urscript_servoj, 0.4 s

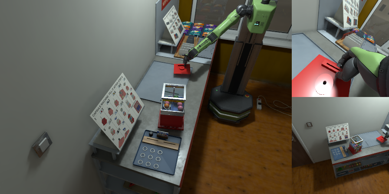R joints 31 38 52 -113 140, 399 -574 76, 3 -17 -98, -97 -26 1, 14, tips 15 31 124, 23 61 125, 5 60 125, -10 42 56. Torso joints 766. Base. Camera 2139 -361 1210, -70 -25 -67, -32 95 -2
servoj([0.5393, 0.6583, 0.9070, -1.9742, 2.4382])
rq_move(217)
set_thumb([0.015, 0.031, 0.124])
set_index([0.023, 0.061, 0.125])
set_middle([0.005, 0.060, 0.125])
set_ring([-0.010, 0.042, 0.056])
set_torso([0.766])
set_base([0.000, 0.000, 0.0000])

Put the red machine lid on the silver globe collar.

servoj([0.4672, 0.7181, 1.1458, -1.9840, 2.1838])
rq_move(255)
set_thumb([0.017, 0.059, 0.113])
set_index([0.021, 0.049, 0.121])
set_middle([0.005, 0.048, 0.120])
set_ring([-0.010, 0.043, 0.056])
set_base([0.000, 0.000, -0.0002])
